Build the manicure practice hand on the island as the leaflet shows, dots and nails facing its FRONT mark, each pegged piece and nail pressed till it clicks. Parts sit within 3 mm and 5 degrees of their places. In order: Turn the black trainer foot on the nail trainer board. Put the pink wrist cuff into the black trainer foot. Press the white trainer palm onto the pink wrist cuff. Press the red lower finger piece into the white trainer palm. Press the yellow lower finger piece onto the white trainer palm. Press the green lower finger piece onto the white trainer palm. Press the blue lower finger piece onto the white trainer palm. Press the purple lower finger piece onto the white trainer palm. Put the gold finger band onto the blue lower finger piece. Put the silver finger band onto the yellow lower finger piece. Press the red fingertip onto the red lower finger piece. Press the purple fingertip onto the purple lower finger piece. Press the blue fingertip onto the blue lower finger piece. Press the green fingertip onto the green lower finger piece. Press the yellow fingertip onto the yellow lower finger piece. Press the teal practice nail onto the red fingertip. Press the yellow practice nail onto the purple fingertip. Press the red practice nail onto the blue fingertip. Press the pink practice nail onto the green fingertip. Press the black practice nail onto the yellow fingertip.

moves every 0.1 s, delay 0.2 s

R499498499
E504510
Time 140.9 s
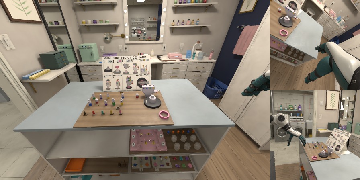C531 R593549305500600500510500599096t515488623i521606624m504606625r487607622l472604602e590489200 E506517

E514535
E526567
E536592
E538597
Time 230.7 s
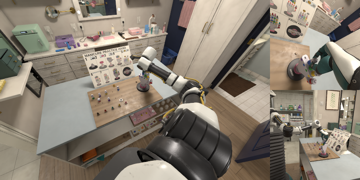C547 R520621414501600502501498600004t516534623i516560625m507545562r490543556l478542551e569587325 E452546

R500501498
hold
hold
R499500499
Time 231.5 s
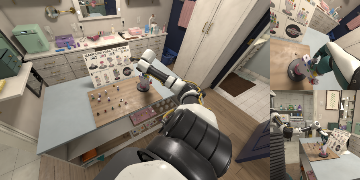C547 R520624414501600503502497600004t516534623i516560625m507545562r490543556l478542551e568590324 E452546

R500512498
R500512498
hold
hold
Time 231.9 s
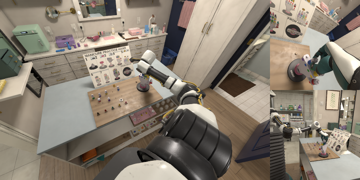C547 R520624415501600505502495600003t515535623i516561625m507545562r490543556l478542551e568592325 E452546

R500503499
R500496499
R499495499
Rt503526489i505473488
hold
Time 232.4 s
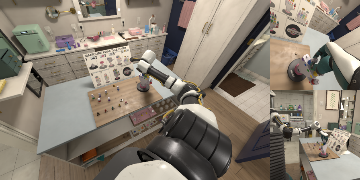C547 R520624415501600503502497600004t516534623i516561625m507545562r490543556l478542551e568590324 E452546

hold
Rt501514496i502486495
Rt499500500i500499500
Rt500498500i500502500
Rt500496500i500504500
Rt500496499i500504499
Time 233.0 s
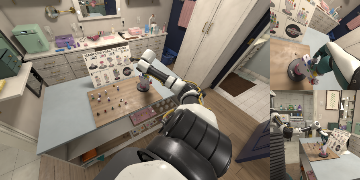C547 R520624414501600503503497600006t515533624i516562625m507545562r490543556l478542551e568590324 E452546

Rt500497500
Rt500497500i500501500m500499504r500499502l500499501
Ri500501501m500499506r500498506l501498505
R500495499t500498501m500500506r500499504l500498504
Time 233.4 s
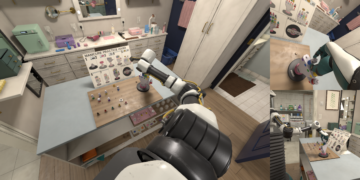C547 R520623414501600503502497600011t515529623i516566625m507545562r490543556l478542551e568590324 E452546

R500489499m500500506r500497504l500500504
R499480498500499500500m499501504r500498504l500499504
R497471497500498500500i499500500m500500502l501499504
R486472491499495500500m500500502
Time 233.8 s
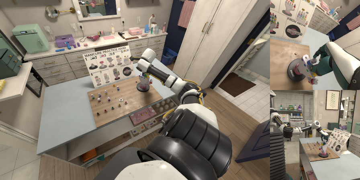C547 R520621414501600503502497600014t515526624i516567626m507544570r490540562l478540556e569588325 E452546

R470483481499492500500m500500502r500501502l501500502
R456497473499490500500
R452507471500490500500m500500502
R451512471499491500500
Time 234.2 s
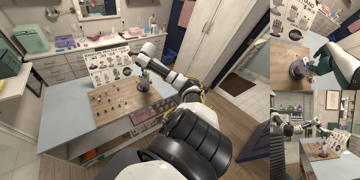C547 R512613410501600502495498600014t515526624i515568626m506544573r490540565l479539559e565591326 E452546

R453515472499491500500m500499501
R453518472499491500500
R454519472500492500500
R454521471500493500500
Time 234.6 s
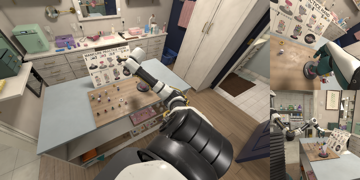C547 R496618400501600502484498599014t515526624i515568626m507544574r490540566l479539560e551604323 E452546

R455521472500493500500
R456524473499492500500
R456525474499492500500
R458526474500492500500
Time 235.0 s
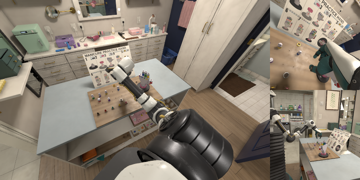C547 R476627388500600501472499596014t515526624i515567626m506543574r490540566l479539560e527620311 E452546

R458527474500492500500
R462529475500492501500
R467531478499492501500
R477530484499494500500
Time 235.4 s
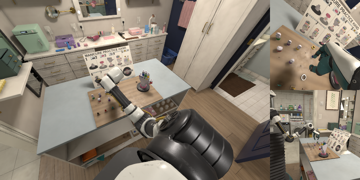C547 R460638379500600501461500592014t515526624i515567626m506543574r490540566l479539560e512626298 E452546

R487524492500496500500
R496515497
hold
hold
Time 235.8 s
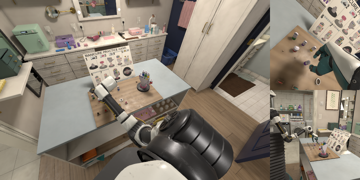C547 R452649374500600500455500589014t515526624i515567626m506543574r490540566l479539560e509627293 E452546

R500498498
hold
R500498498500499500500
R500498499
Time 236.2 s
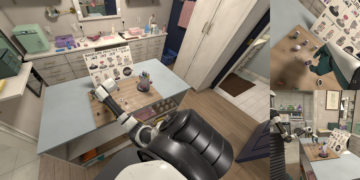C547 R452651374500600500455500589014t515526624i515567626m506543574r490540566l479539560e509628292 E452546

R500498499500500500500
hold
R500499499
R500503500
R500508501
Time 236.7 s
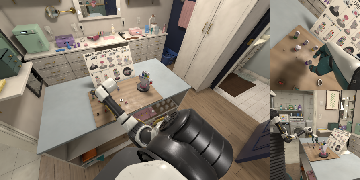C547 R451651374500600500454500589014t515526624i515567626m506543574r490540566l479539560e509628292 E452546

R500514501
R500517500
R500517499
R500513499
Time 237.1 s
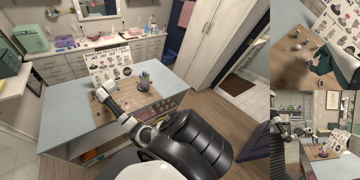C547 R451655375500600500454500589014t515526624i515567626m506543574r490540566l479539560e510628292 E452546

R500507499
hold
hold
hold
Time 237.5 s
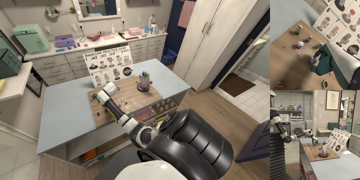C547 R451660375500600500454500589014t515526624i515567626m506543574r490540566l479539560e510628291 E452546

hold
Rt500505500i501494500
hold
Rt500505500i501494500
Rt500504500i500494500
Rt500504500i500494500
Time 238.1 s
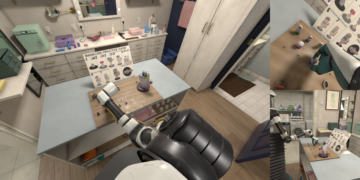C547 R451660375500600500454500589007t515531624i516562626m506543574r490540566l479539560e510628291 E452546

Rt500505499i500494498
Rt502516494i503484493m500500497r500500498l500500498
Rt503527489i505475488r500500497
Rt503529487i505473486m500500497l501500497
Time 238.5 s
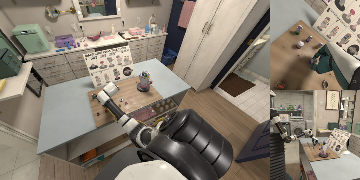C547 R451660375500600500454500589004t515532625i516559625m506543574r490540566l479539559e510628291 E452546

Rt502526490i504475489m500500497r500500497l501501497
R500494499t501517494i503483493m500500497r500500497
R500488499t501512496i500487495m500500497r500500497l500500498
R501477500500502500500t503513496m500500497r500500497l500500498
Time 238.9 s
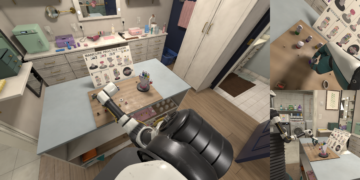C547 R451660375500600500454500589003t514533624i518559625m506543570r490540562l479540556e510628291 E452546

R505467502500506500500t504513496i502487496m500500497l500500498
R514460508500511500500m500500497r500501497l500501498
R526460516500515500500
R536461524500518500500m500501497l500501498
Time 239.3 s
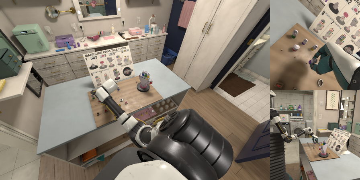C547 R454649376500600500461500592004t515532624i516559626m507544566r490540559l479540553e510627294 E452546

R542464528500520500500t501513496r500501499
R544467529500521500500l500501499
R545468530500520499500r499501499l500501499
R545470530500519499500r499501499
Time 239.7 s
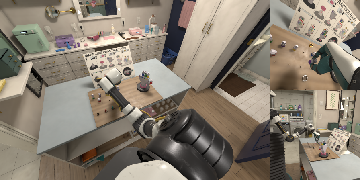C547 R469635387499600500486500599004t515532624i516559626m507545563r490542557l478541551e517623305 E452546

R545472530500518499500
R546475530500518500500
R547477530500519500500
R548478531501521500500
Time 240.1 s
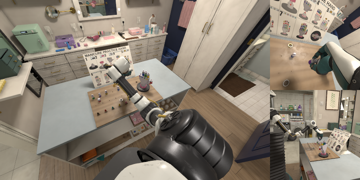C547 R485626397500600500508500600004t515532624i516559626m507545563r490542556l478542551e524617315 E452546

R548480531501522499500
R546485530500522499500
R545491530500523499500t502513496r500501500
R535501523501520500500t502516495i502484494
